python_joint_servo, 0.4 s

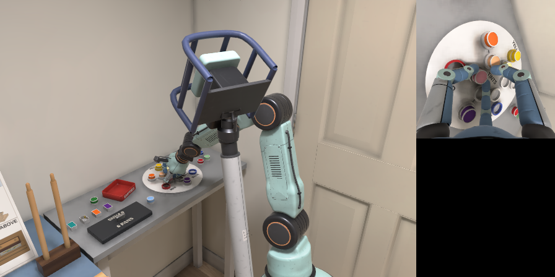R joints -25 -3 119 -40 16 102, 504 183 37, 60 16 -78, 60 -74 31, 28, tips 0 -23 147, 16 10 145, -20 13 147. Torso joints 16. Base. Camera -656 670 787, 78 -46 -42, -51 -86 0
arm.servo_j([-0.431, -0.059, 2.081, -0.691, 0.286, 1.786])
arm.gripper.move(0.028)
arm.move_thumb(0.000, -0.023, 0.147)
arm.move_index(0.016, 0.010, 0.145)
arm.move_middle(-0.020, 0.013, 0.147)
torso.move(0.016)
base.move(0.000, 0.000, 0.000)

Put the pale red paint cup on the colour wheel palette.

arm.servo_j([-0.433, -0.067, 2.074, -0.661, 0.299, 1.756])
arm.gripper.move(0.061)
arm.move_thumb(0.000, -0.042, 0.147)
arm.move_index(0.035, 0.021, 0.146)
arm.move_middle(-0.037, 0.022, 0.146)
